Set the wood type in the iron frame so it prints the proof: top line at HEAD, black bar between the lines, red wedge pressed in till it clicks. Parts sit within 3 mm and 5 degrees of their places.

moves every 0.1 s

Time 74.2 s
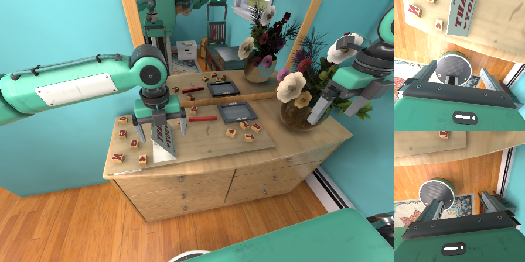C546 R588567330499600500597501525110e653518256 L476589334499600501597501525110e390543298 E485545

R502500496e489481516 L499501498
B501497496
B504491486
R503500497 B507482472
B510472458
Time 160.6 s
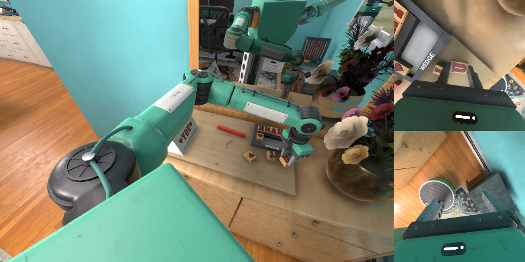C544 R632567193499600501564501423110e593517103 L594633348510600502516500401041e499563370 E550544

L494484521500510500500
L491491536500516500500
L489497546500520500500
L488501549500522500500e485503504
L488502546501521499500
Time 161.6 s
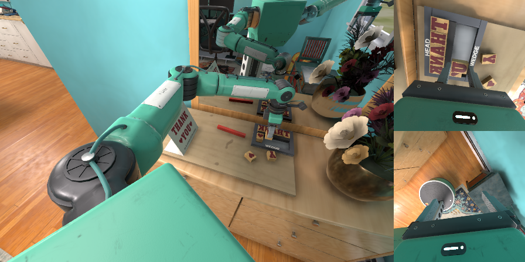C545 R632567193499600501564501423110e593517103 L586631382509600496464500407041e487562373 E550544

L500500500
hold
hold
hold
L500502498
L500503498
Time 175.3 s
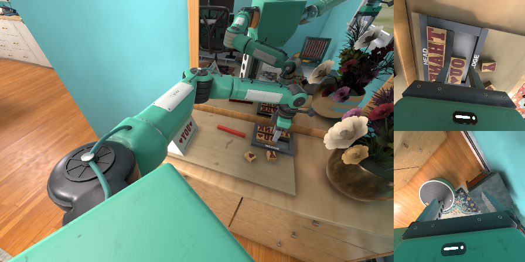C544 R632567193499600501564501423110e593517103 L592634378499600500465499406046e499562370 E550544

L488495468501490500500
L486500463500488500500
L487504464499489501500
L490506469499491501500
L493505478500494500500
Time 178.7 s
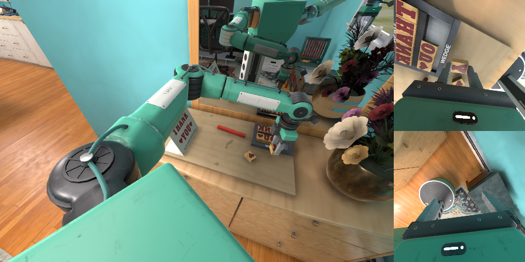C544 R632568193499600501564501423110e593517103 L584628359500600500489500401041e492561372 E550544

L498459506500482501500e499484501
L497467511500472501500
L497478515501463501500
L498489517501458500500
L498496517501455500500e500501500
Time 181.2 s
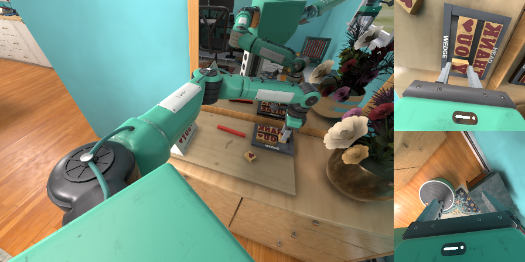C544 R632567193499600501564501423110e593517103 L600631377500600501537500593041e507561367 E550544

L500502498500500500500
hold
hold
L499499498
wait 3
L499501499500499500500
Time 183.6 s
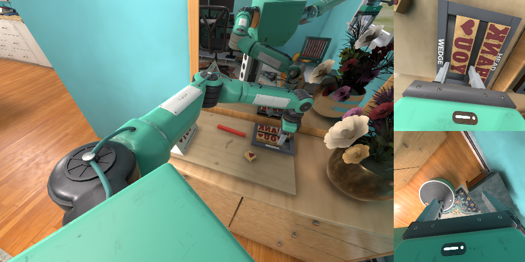C545 R632566193499600501564501423110e593516103 L599639378500600500536501593049e507564366 E550544

hold
hold
hold
L500496498
L499492498
L498487499
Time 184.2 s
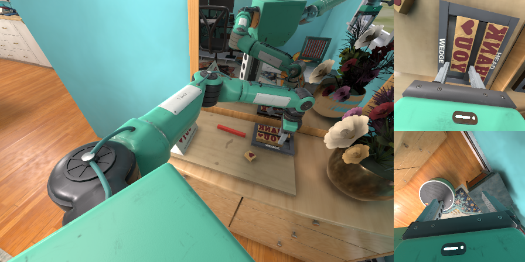C544 R632566193499600501564501423110e593516103 L599637378500600500536500593049e506564366 E550544

L495485502501502500505
L486486511501509500500
L475489520500517500500
L463494529500528500500e473501510
L455498530500536500500e469500512
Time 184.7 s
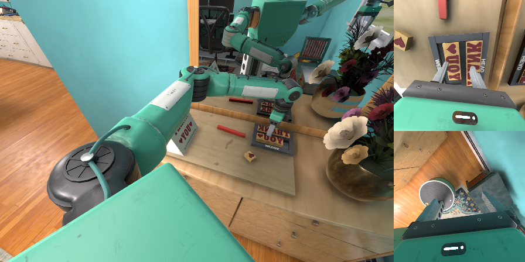C544 R632568193499600501564501423110e593517103 L587633388500600501564500577054e496562371 E550544

L456501520500541500500e467502510
L462501506500543500500e472505508
L471498489500545500500e476502505
L478500474500544501500e484503503
L484500463500544501500
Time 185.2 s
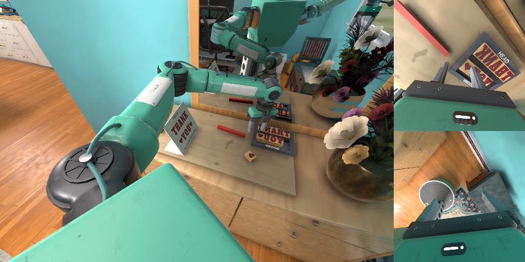C544 R632567193499600501564501423110e593516103 L571631386500600501600500509054e479559375 E550544

L488501455500545501500
L490500452499544500500
L490500452499543500500e498503500
L489501459499540500500e499501500
L488502467499536500500
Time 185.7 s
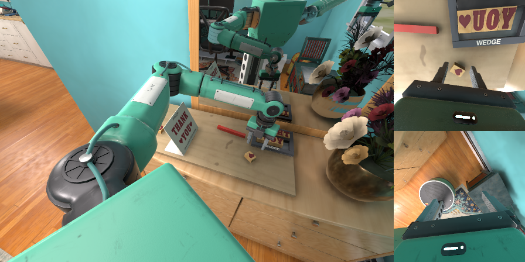C544 R632567193499600501564501423110e593517103 L565632364500600500577501436054e474559376 E550544

L488504477500529500500
L490505486500521500500
L493505492500514501500
L495504495500508501500
L498502497500504500500
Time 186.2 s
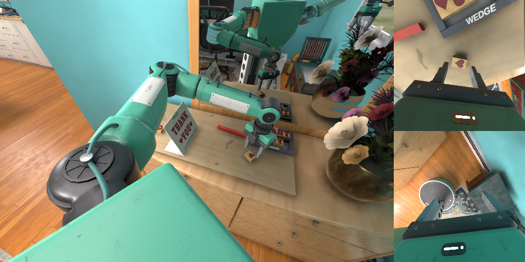C544 R632567193499600501564501423110e593517103 L561634358499600501555501416054e471560376 E550544

L499501498
hold
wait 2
L500502498
L499504498500501500500
L499508499
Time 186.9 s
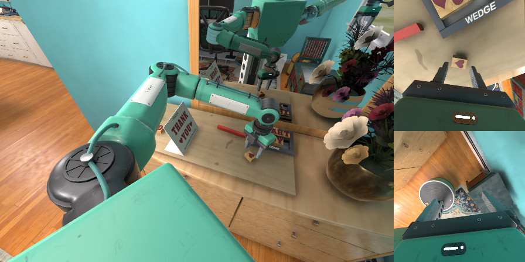C544 R632567193499600501564501423110e593517103 L561635358499600500554501416054e471561376 E550544

L500512499500501500500
L500513498
L500512498
L500508499
L500504499
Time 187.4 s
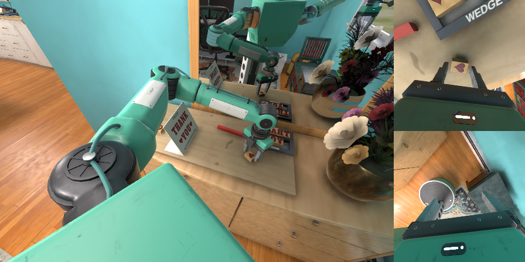C544 R632567193499600501564501423110e593517103 L561641358499600500553501415054e472563376 E550544

hold
L500500498500500500479
hold
hold
hold
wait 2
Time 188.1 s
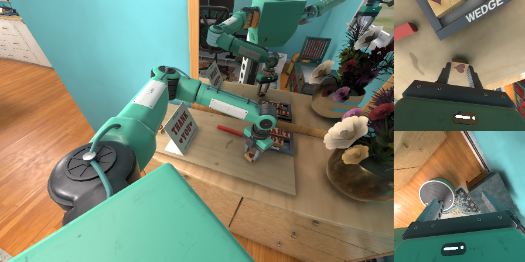C544 R632567193499600501564501423110e593517103 L561641358499600500553500415041e472563376 E550544

L499494498500500500490e502497500
L499487498
L500479499
L502476500500497500500
L506477502500491500500
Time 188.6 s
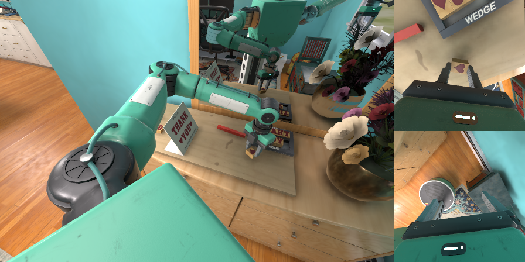C544 R632567193499600501564501423110e593517103 L561633359500600500554500416041e471559376 E550544

L511483506500483501500
L517491515500472501500
L521497525501464500500
L521501535501459500500e519504497
Re508488512 L520500543501456500500e520503497
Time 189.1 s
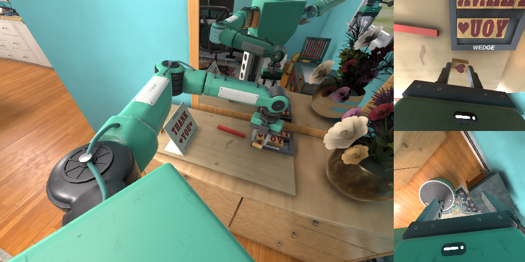C545 R632568193499600501564501423110e593517103 L570630369499600500589501455041e477559376 E550544

L520500545501455500500e522504496
L520500543501456500500e526508495
L523498536501456500500e532506493
L526500526501455500500e534508490
L531499510502455500500e540508488
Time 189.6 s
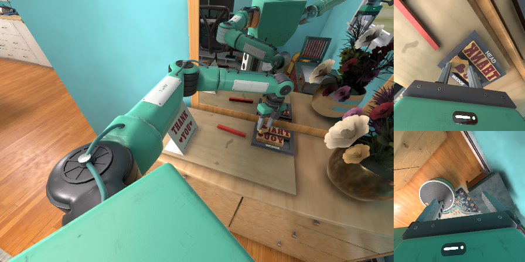C545 R632567193499600501564501423110e593517103 L582628390499600499594502535041e490559373 E550544

L535500495502457500500e543508485
L539501479501460500500e545508482
L540501469501463500500
L534504466501470500500
L526506469500478499500
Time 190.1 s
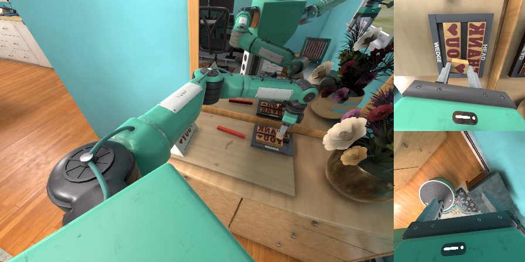C544 R632569193499600501564501423110e593517103 L601631380498600500549500587041e508561366 E550544

L517505478500486499500
L510503486500492500500
L504501493
L502500495500499500500
L500500498
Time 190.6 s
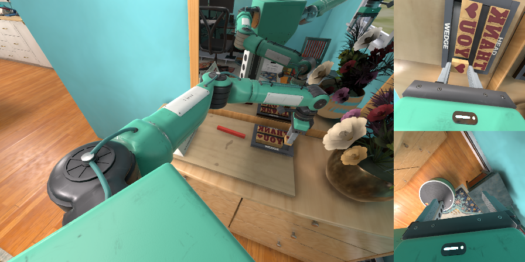C544 R632568193499600501564501423110e593517103 L606632374499600500536500593041e513563363 E550544

hold
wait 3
L499501498
L499503498501500500500
L499506499
L499507499
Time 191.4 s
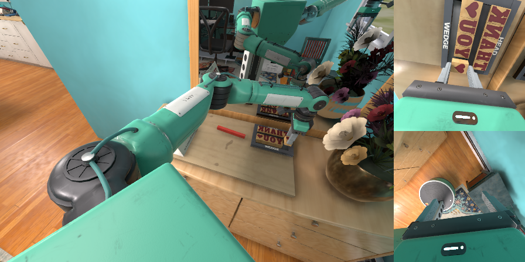C544 R632568193499600501564501423110e593517103 L606634374499600501536500593041e514564363 E550544

L499507498
L498506498
L498505499
L498504499
L498505499
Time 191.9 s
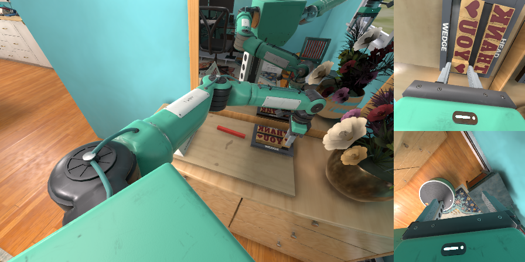C544 R632568193499600501564501423110e593517103 L606637374499600501536500593041e513565363 E550544

L499506499
L499507500
L500508500
L500506500
L499504500
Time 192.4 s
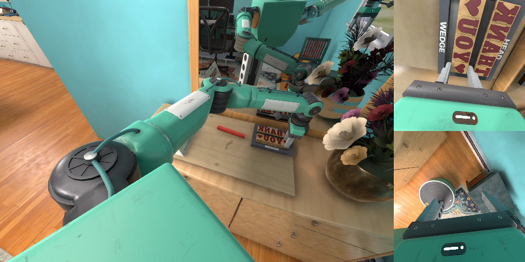C544 R632568193499600501564501423110e593517103 L606640375499600500536500593041e514567362 E550544

L499501500501500499500
hold
hold
L499500500501500500510
L499500500501500500508
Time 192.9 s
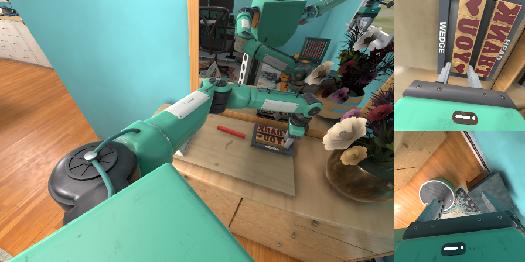C544 R632568193499600501564501423110e593517103 L606641375500600501536499593041e513568362 E550544

hold
hold
hold
hold
L500492498
L500483498
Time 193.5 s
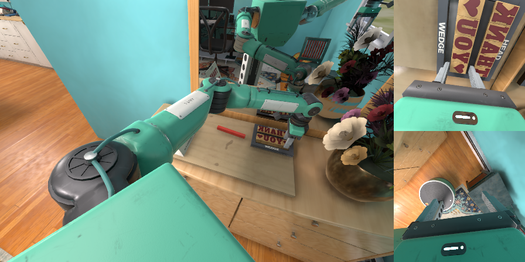C544 R632568193499600501564501423110e593517103 L606640375500600501536499593049e513567362 E550544

L499470498
L499460498500500500479e505485499
L499451498e505479500
L499449498500502500500e505478499
L496451501500507501500
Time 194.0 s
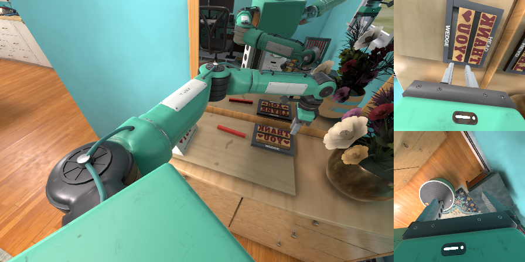C544 R632567193499600501564501423110e593517103 L606618375500600501537499593028e512555364 E550544

L493453506500513500500
L486468512499524500500
L481479517499534500500
L476490520500541500500e486499507
L474497521500545500500
